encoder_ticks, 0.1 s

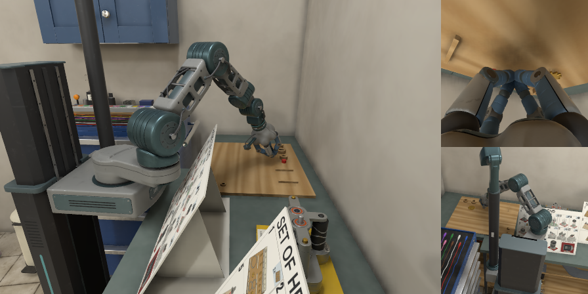R joints 22 -79 43 93 6 13 -37, 553 393 854, 37 39 -85, -9 92 38, 2, tips 0 -10 158, 10 0 159, 0 11 159, -11 0 159. Torso joints 573. Base. Camera 447 -700 1292, -10 93 -36, 99 11 0
2304,1147,2532,3104,2113,2193,1624,2,0,-10,158,10,0,159,0,11,159,-11,0,159,573,0,0,2048

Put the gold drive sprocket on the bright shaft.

2270,1188,2525,3067,2104,2281,1618,0,0,-5,155,3,0,155,0,3,155,-3,0,155,573,0,0,2048
